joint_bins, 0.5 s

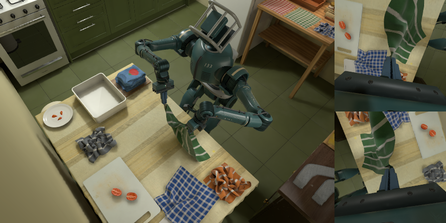R joints 101 13 -73 92 94 -87 -5, 449 67 1097, 20 34 -92, 98 -10 17, 2. L joints 114 64 -89 101 107 -95 -48, 453 298 1089, 17 -19 -97, -99 -5 -16, 3. Torso joints 348. Base. Camera 952 732 2180, -36 -45 -82, -79 61 1

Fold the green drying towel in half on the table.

129 162 132 126 132 123 86 7 132 88 124 110 122 144 149 7 128 128 128 128
